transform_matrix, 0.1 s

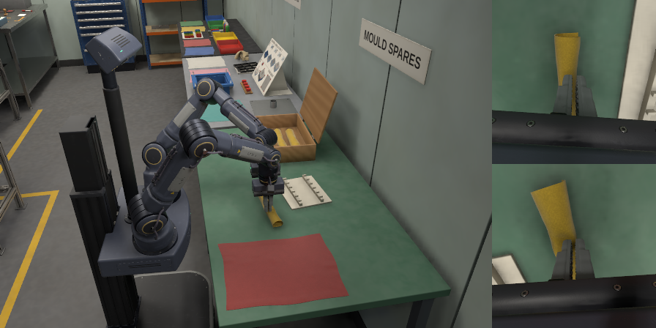R 478 -92 38, 1 0 -100, -100 -5 -1, 4. L 483 24 42, 0 0 -100, 100 5 0, 5. Base. Camera 292 -1295 948, 8 86 -51, 99 -10 -2
right matrix: 0.047 -0.999 0.005 0.478 -0.999 -0.047 0.005 -0.092 -0.005 -0.006 -1.000 0.038; gripper: 0.004
left matrix: -0.048 0.999 -0.004 0.483 0.999 0.048 0.000 0.024 0.000 -0.004 -1.000 0.042; gripper: 0.005
base: 0.000 0.000 0.000

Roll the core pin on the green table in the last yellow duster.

right matrix: 0.047 -0.999 0.001 0.477 -0.999 -0.047 0.004 -0.093 -0.004 -0.001 -1.000 0.034; gripper: 0.007
left matrix: -0.048 0.999 -0.002 0.472 0.999 0.048 0.000 0.024 0.000 -0.002 -1.000 0.047; gripper: 0.007
